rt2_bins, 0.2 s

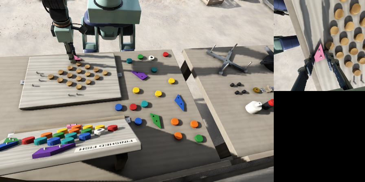R 260 -191 42, 0 0 -100, 100 5 0, 41. Base. Camera 868 -23 639, -53 18 -83, 14 98 13

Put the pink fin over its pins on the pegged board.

0 129 129 140 128 128 128 165 128 128 128
